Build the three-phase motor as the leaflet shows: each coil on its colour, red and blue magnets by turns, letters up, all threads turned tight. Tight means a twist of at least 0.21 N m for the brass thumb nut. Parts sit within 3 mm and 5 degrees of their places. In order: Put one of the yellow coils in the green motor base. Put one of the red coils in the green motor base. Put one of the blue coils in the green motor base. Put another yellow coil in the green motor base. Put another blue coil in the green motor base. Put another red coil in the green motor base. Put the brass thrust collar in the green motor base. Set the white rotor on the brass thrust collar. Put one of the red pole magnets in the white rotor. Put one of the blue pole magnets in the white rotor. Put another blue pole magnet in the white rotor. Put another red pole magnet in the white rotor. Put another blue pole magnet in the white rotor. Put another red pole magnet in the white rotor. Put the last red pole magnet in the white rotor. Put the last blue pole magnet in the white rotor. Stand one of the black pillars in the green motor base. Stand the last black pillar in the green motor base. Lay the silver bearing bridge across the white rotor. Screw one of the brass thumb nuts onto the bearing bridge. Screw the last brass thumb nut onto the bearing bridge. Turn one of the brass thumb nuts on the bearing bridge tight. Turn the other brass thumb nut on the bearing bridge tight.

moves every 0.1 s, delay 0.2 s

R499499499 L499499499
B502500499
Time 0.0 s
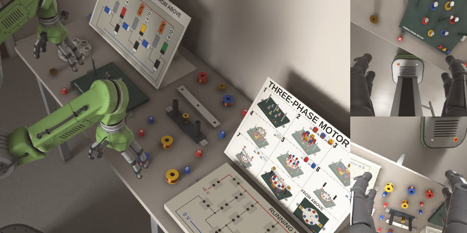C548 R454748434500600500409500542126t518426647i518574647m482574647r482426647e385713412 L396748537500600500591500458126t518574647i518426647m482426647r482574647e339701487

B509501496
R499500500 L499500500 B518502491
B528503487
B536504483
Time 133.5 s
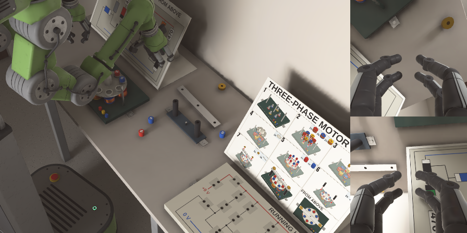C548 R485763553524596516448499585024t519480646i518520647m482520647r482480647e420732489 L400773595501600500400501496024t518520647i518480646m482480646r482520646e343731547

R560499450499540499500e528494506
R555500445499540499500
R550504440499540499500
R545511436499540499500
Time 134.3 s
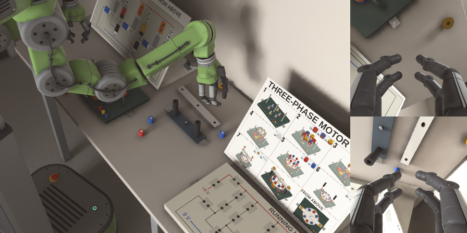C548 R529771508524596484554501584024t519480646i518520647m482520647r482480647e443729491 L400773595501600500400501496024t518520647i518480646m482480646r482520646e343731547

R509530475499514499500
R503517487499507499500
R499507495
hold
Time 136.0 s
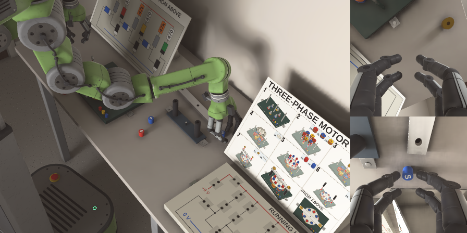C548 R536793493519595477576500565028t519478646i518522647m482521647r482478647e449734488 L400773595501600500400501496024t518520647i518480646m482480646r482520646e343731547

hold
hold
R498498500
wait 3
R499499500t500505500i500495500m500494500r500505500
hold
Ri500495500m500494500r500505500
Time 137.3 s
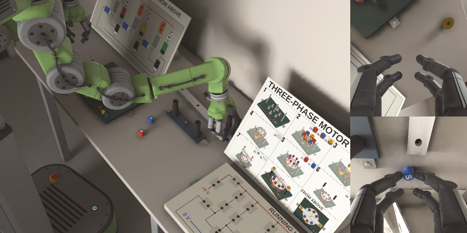C548 R536793493519595477576500565018t519483646i518517647m482515647r482483647e449734488 L400773595501600500400501496024t518520647i518480646m482480646r482520646e343731547

Rt500513495i500481492m500484493r500515494
R499496500t500514495i500480492r500511495
R499492500
R497482502
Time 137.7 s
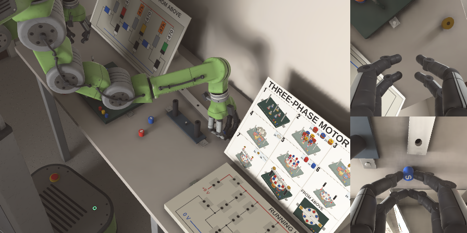C548 R536793493519595477576500565014t519485646i518515646m482505643r482493643e449734488 L400773595501600500400501496024t518520647i518480646m482480646r482520646e343731547

R494468506
R487455515500499500500
R478449527500497500500
R467452538500496500500
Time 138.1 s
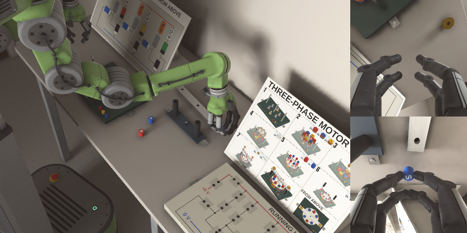C548 R535786494520595478576500565014t519485646i518515646m482504643r482493643e448733488 L400773595501600500400501496024t518520647i518480646m482480646r482520646e343731547

R456459547500495501500
R447472551500494501500
R441485550500493501500
R435495544500493501500
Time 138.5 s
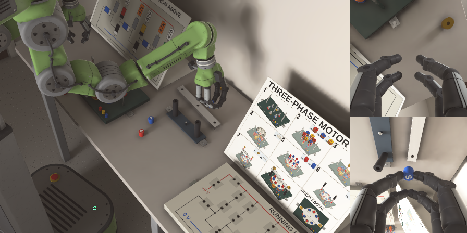C548 R523767509522595479572499569014t519485646i518515646m482504643r482493643e442730492 L400773595500600500400500496024t518520647i518480646m482480646r482520646e343731547

R431499538500493501500
R427500531500493501500
R424500524500493502500
R422501517500493502500
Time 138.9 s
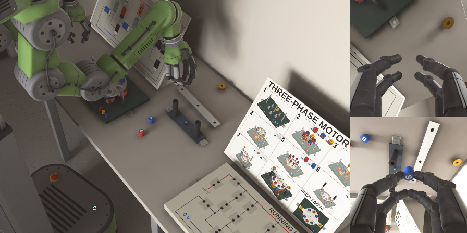C548 R497763528524595481565498576014t519485646i518515646m482504643r482493643e427731492 L400773595500600500400500496024t518520647i518480646m482480646r482520646e343731547

R421501510500493501500
R424501503500493501500
R430501497500494502500t500513495i500481493m500491496r500510496
R441503494499495502500
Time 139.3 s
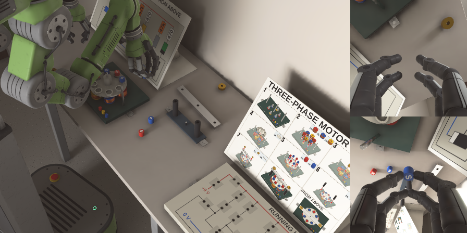C548 R466763536526595484557498582014t519485646i518515646m482504643r482493643e413731483 L400773595501600500400501496024t518520647i518480646m482480646r482520646e343731547

R456506494499496501500
R473514495500498501500
R486524497t500511495i500483493m500492497r500508497
R495526499t500510495i500485493m500494497r500506497
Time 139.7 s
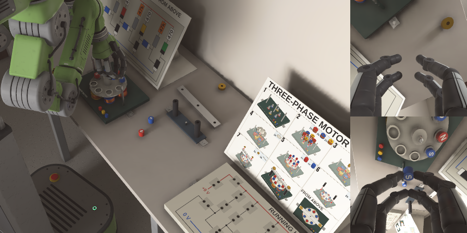C548 R443764535527595485550499586014t519485647i518515647m482505643r482493643e409728472 L400773595501600500400501496024t518520647i518480646m482480646r482520646e343731547

R498520500t499510496i500486494
R499511499t499509496m500495497r500505497
Rt500512495i500484493m500492496r500508496
R499500499t500513494i500482492m500490495r500510495
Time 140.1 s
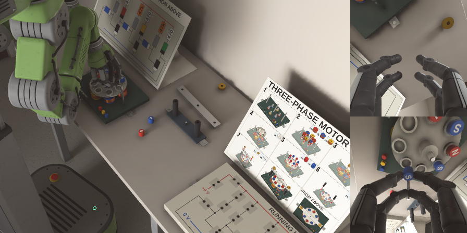C548 R438774534526595486550499587014t519485646i518515646m482505643r482493644e409735470 L400773595501600500400501496024t518520647i518480646m482480646r482520646e343731547

Rt500514494i500481492r500511495
Rm500490495
hold
hold
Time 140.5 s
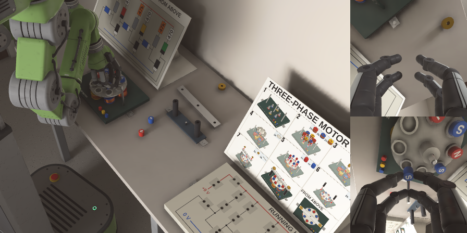C548 R438775534526596486550499587014t518485646i518515646m482504643r482493643e409736470 L400773595501600500400501496024t518520647i518480646m482480646r482520646e343731547

R500500499
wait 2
R499500499
hold
R499500499
R499504497
R498509496499500500500
R498508497
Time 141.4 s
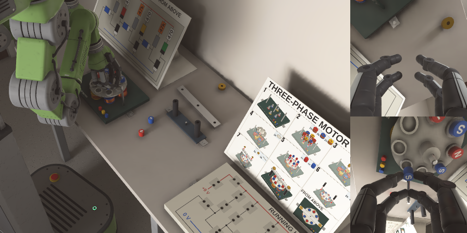C548 R438775534526596486550499587014t518485646i518515646m482505643r482493643e409736470 L400773595501600500400501496024t518520647i518480646m482480646r482520646e343731547

R499505498e500499498
R499503499e500497497
R499503499e500498498
R499504499e500500498
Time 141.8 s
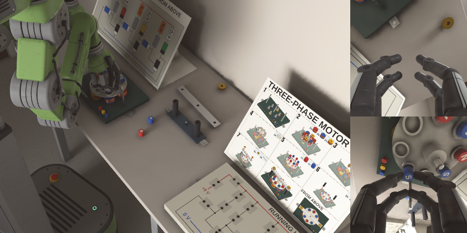C548 R437778533526595485550500587014t518485646i518515646m482505643r482493643e409737469 L400773595501600500400501496024t518520647i518480646m482480646r482520646e343731547

R500504499e500500498
R500505499e500501498
R499505499e500503499
R499504500e500502499
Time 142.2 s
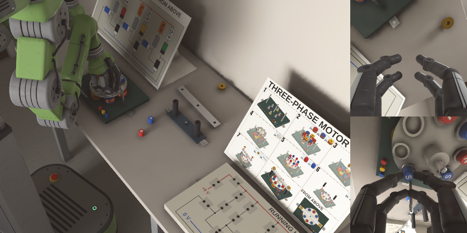C548 R437780533526595485550500587014t518485646i518515646m482505643r482493643e409736468 L400773595501600500400501496024t518520647i518480646m482480646r482520646e343731547

hold
hold
Ri499481492
Rt500510496i499485494m500492496r500508496
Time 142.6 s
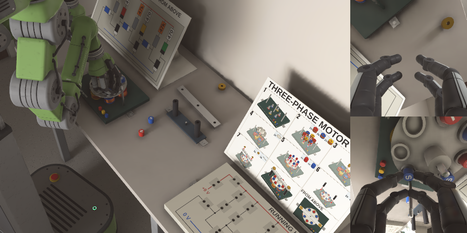C548 R437782533526595485550500587014t518485646i518515646m482505643r482493643e409737468 L400773595501600500400501496024t518520647i518480646m482480646r482520646e343731547

Rt500503499i500495499m500497499r500503499
Rt500499500i500501500m500501500r500499500
Rt500499500i500501500m500501500r500499500
Rt500498500i500502500m500502500r500498500
Rt500498500i500502500m500502500r500498500
Rt500497500i500503500m500503500r500497500
Rm500504500r500497500
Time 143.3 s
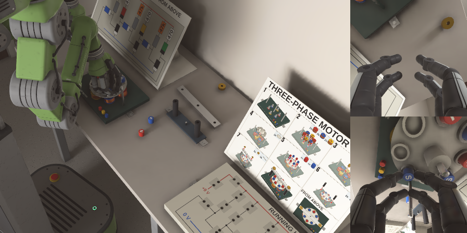C548 R437782533526595485550500587018t518483647i518517647m482506643r482491644e409737468 L400773595501600500400501496024t518520647i518480646m482480646r482520646e343731547

Rt500499500i500501500m500508502r500494502
Rm500509503r500493502
Rm500508503r500493502 L498500500
Rm500505502 L495499504
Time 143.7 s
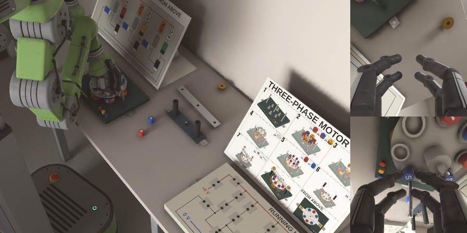C548 R437782533526595485550500587024t518480647i518520647m482512644r482486645e409737468 L400773595501600500400501496024t518520647i518480646m482480646r482520646e343731547

R500499500m500503501r500497501 L489499510500500501500
R500495500m500502500 L478499520
R500489499500499500500 L469500528
R501476498500497500500 L472500524
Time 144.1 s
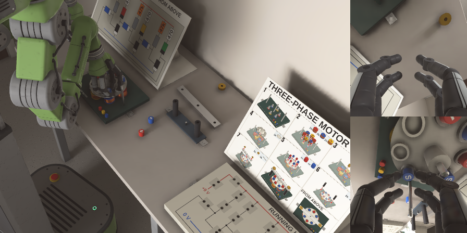C548 R437781533526595485550500587024t518480647i518520647m482519647r482481646e409737468 L397773598500600500400500496024t518520647i518480646m482480646r482520646e343731548

R504465498500494500500 L482499515
R513460496500485500500 L492499506
R522464494500476500500
R528476493500469500500e491491489 L500499499
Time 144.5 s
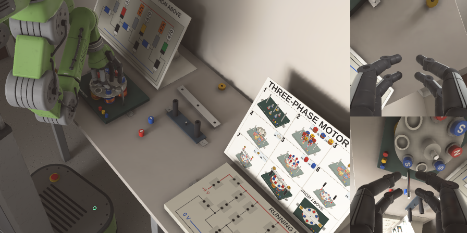C548 R439770533527596487543500590024t518480647i518520647m482520646r482480646e409733468 L387773607500600499400500496024t518520647i518480646m482480646r482520646e341730549

R531489493500466499500e489497489
R531496493500467499500
R527499493500470499500
R519499495500479499500
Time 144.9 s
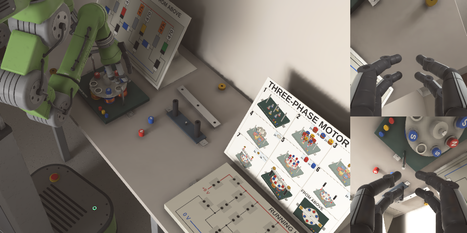C548 R451762531529596500500500600024t518480647i518520647m482520646r482480646e405728464 L387773607500600500400500496024t518520647i518480646m482480646r482520646e341730549

R510500498500488499500
R504499499
hold
R499500499500500500500
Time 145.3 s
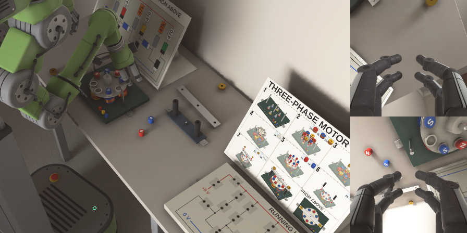C548 R458762529528596508473500596024t518480647i518520647m482520646r482480646e401729464 L387773607500600500400500496024t518520647i518480646m482480646r482520646e341730549

hold
B500499500
B495492500
B486480499
B477467499
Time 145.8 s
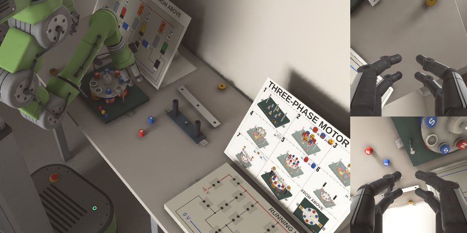C548 R458762529529595508473500596024t518480647i518520647m482520646r482480646e401729464 L387773607500600500400500496024t518520647i518480646m482480646r482520646e341730549

B472459499
B469455499
B471459499
B477467499
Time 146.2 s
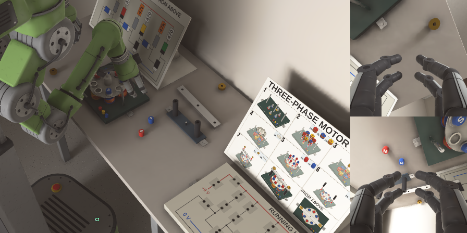C548 R462761516529595508473500596024t518480647i518520647m482520646r482480646e405729450 L391773594500600499400500497024t518520647i518480646m482480646r482520646e345730535

B487481500
hold
hold
hold
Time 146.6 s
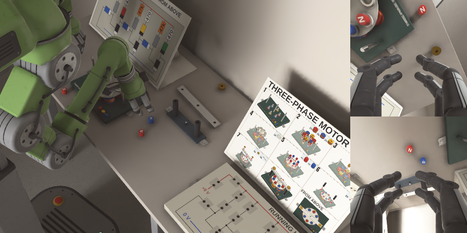C548 R468762497528596509474499596024t518480647i518520647m482520646r482480646e410729433 L397772575499600501400499497024t518520647i518480646m482480646r482520646e351730519

hold
hold
R501499495
hold
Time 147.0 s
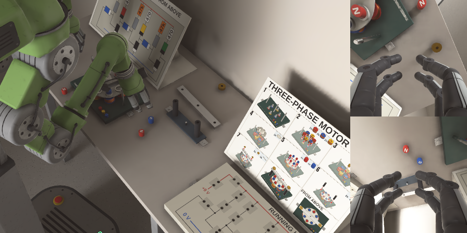C548 R467762500529595508474500596024t518480647i518520647m482520646r482480646e410729434 L396773578500600500400500497024t518520647i518480646m482480646r482520646e350730520

hold
hold
hold
R499505500t500498500i500502500m500502500r500498500 L498500496500503500500t500501499i500499500m500498500r500502500
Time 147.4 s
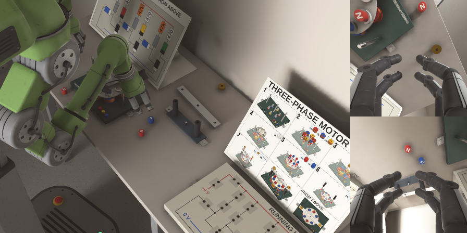C548 R468762499528596508474500596024t518480647i518520647m482520646r482480646e410729434 L397772577500600500400500497024t518520647i518480646m482480646r482520646e350730519

R500512498 L497499488500507500500
R500526498 L493499475500517499500t500501500
R499538498 L489501463499526500500
R498546498 L487510454499532500500
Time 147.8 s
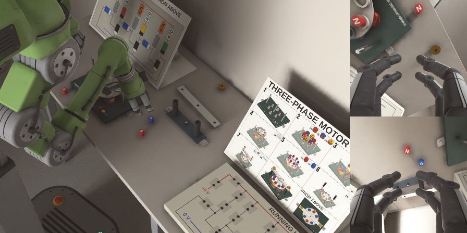C548 R468765499529596508474500596027t518479647i518521647m482521647r482479646e410730433 L396773574500600500400500504026t518521646i518479646m482479646r482521646e349730518

R499544498 L486520451499535500500
R499533499 L486530452499534501500
R499519499 L487534457499530501500
R499508500 L491526470499521500500
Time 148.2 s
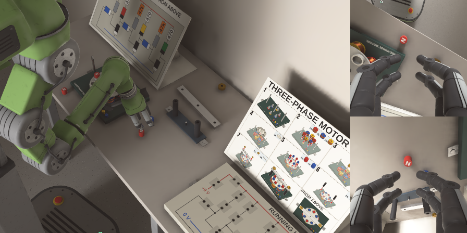C548 R468781499528596508474500596027t518478647i518522647m482522647r482478646e408735431 L391777558500600499410500543026t518521647i518479646m482478647r482522646e338731505

R500502500 L495515483499512500500
L498506493499505500500
hold
L500500501
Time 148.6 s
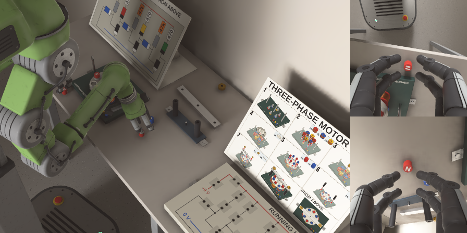C548 R467787499529595508474500596027t518478647i518522647m482522647r482478646e408736430 L387788544498600499429500570026t518521647i518479646m482478647r482522646e328733498

hold
L500500500
hold
R500502500500501500500
R501506500
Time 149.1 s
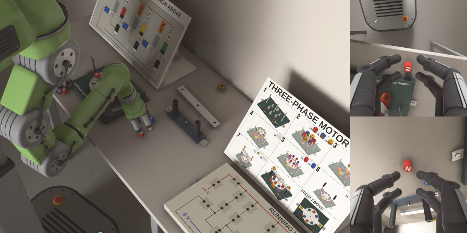C548 R468787499529595508474500596027t518478647i518522647m482522647r482478646e408736430 L387788544498600498429500570026t518521647i518479646m482478647r482522646e328733498

R501510500
R500513499
R500513499
R500510500
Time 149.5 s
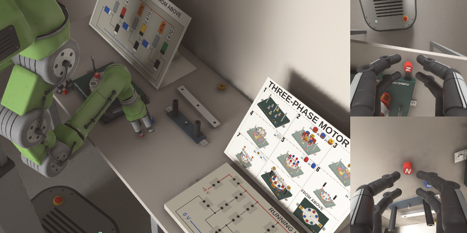C548 R468790499528596508474500597027t518478647i518522647m482522647r482478646e408737430 L387788544499600498429500570026t518521647i518479646m482478647r482522646e328733498

R500506500500500500500
hold
hold
hold
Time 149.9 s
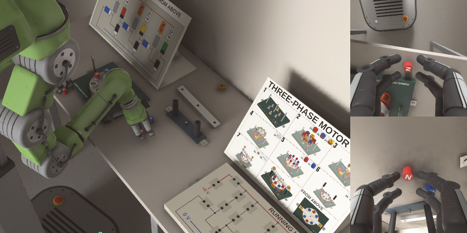C548 R468794499528596508474500597027t518478647i518522647m482522647r482478646e408738430 L387788544499600498429500570026t518521647i518479646m482478647r482522646e328733498

Rt500505500i500494500m500495500r500505500
hold
Rt500505500m500495500
Rt500505500i500495500m500495500r500505500
Rt500502499i500496498m500497499r500502499
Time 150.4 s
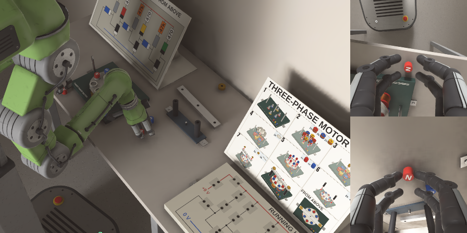C548 R468794498528596508474500597020t518482647i518518647m482519647r482481646e408738430 L387788544499600498429500570026t518521647i518479646m482478647r482522646e328733498

Rt500506498i500489496m500491497r500509497
Rt500510495i500483492m500486494r500514494
Rt500512495i500482493m500486494r500514494
R500497500t500514494i500482492m500489495r500511495
